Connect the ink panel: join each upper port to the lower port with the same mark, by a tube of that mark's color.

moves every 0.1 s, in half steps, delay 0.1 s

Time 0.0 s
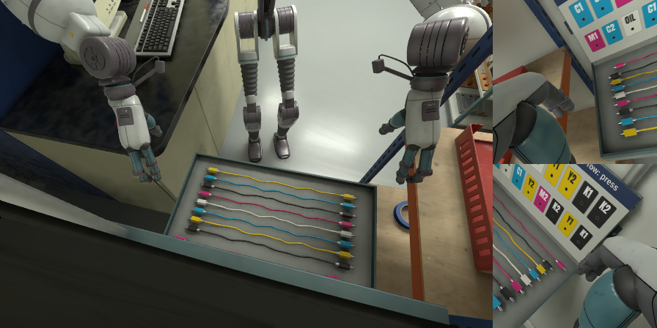C563 R431638331500600500510500401119t521486652i530630654m506630655e354527426 L587640327500600501490499599119t521513652i530370654m506370654e657629431

hold
Ri499500500m500498500
Ri497500500m500476498
Ri494500500m501446482
Ri493500499m502435454
Rm502454449
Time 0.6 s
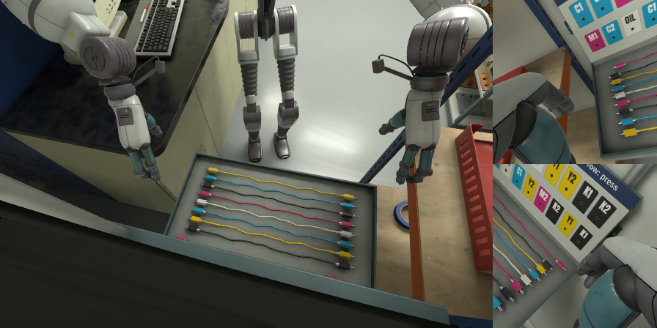C563 R431638331500600500510500401108t521486652i527630653m506600650e354527426 L587640327500600501490499599119t521513652i530370654m506370654e657629431

Rm502481465
hold
Rm500498492
Rm500500494
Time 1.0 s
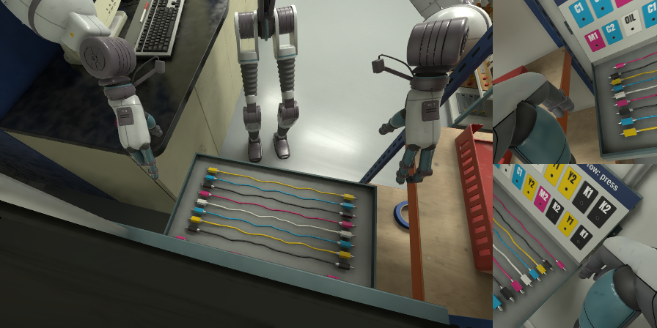C563 R431638331500600500510500401083t521486652i522626654m508555599e354527426 L587640327500600501490499599119t521513652i530370654m506370654e657629431

Rm500500496 Li499500500m500502500
Li497500500m500524498
Li494500500m500554482
Li493500499m502565454
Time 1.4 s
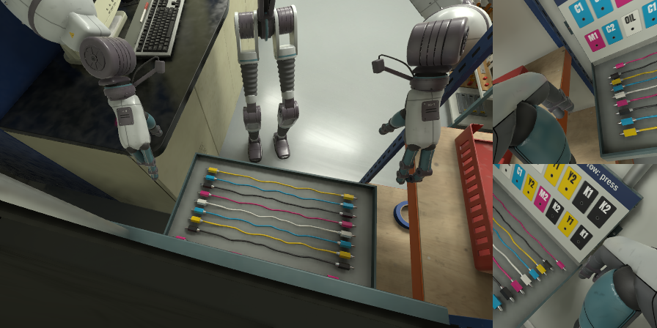C563 R431638331500600500510500401083t521486652i522626654m508554593e354527426 L587640327500600501490499599119t521514652i529370654m506378654e657629431

Lm503546449
Lm502519465
hold
Lm500502492
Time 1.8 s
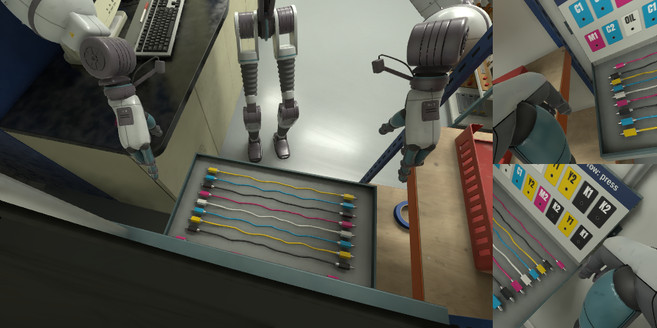C563 R431638331500600500510500401083t521486652i522626654m508554593e354527426 L587640327500600501490499599084t521514652i522374654m508445601e657629431

Lm500500494
R500490500e494510508 L500490500
R499472498498500501500e484514519 L499470498498500501500e484494502
R499450498496500499500e486498523 L499446498496500499500e474484505
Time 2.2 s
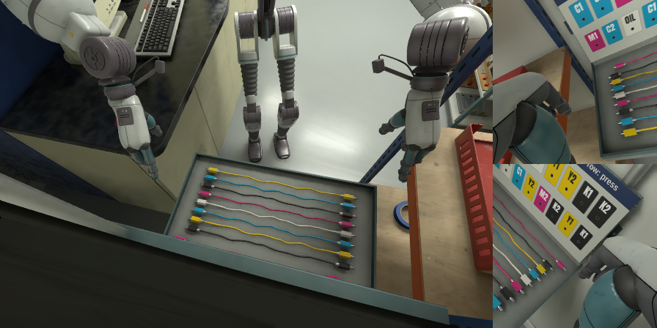C563 R431638331500600500510500401083t521486652i522626654m508554593e353528426 L587639327500600501490499599084t521514652i522374654m508445593e657629431

R499438498e491476521 L499436498e470472504
R500438500e498460515 L500436500e472466504
R500450500e505448505 L502450499500500500500e475466509
R500462500e512442499 L500464500e477468515
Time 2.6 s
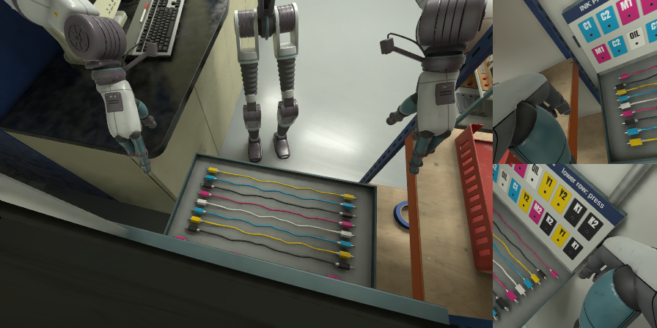C563 R431625331501600498510498401083t521486652i522625654m508554593e351524431 L587626326500600499490502599084t521514652i522374654m508445593e651624431

R501482502502500501500e516444489 L501486502502500499500e475474521
R499502502504500501500e516458483 L501506502504500501500e475488521
R499514504 L499516502504500501500e483502515
L499516502e493508504
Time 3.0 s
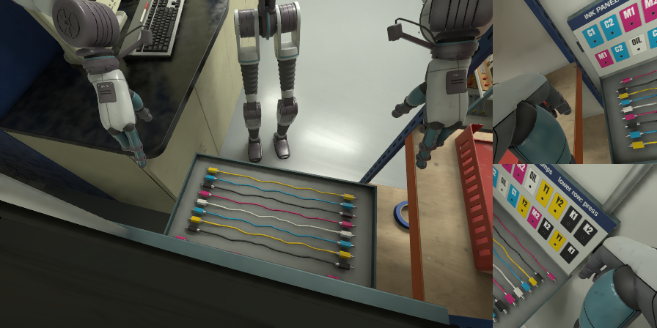C563 R431620331500600499510499401083t521486652i522626654m508554593e354513429 L588621326500600499490500599084t521514652i522374654m508445593e646618435

hold
hold
R515492500499500498500t500501500i499499500 L491490505496496501500t500499500i499501500
R533492499499502496500t500504501i500495500 L477490508495492505500t500496501i500505500
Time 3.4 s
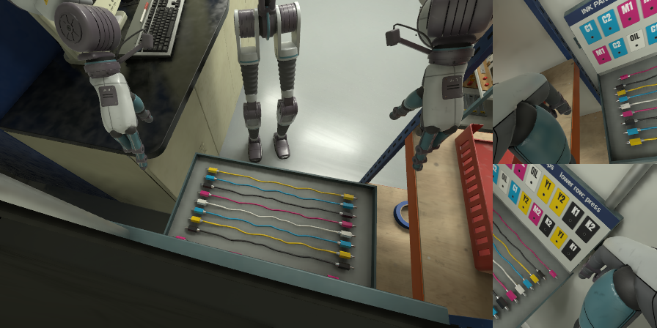C563 R431622331500600500510500401083t521486652i522625654m508554593e354513428 L587623327500600501490499599084t521514652i522374654m508445593e645619436

R559486496498502494500t500507501i500493500 L458486512491486511500t500493501i500507500
R581480494498504494500t500509501i500493499 L442482516485482514500t500491501i500507499
R598478494498504492500t500510501i500494499 L429480522484478517500t500490501i500506499
R607476495495504491500t500510500i500493499 L424480525483476519500t500490500i500507499
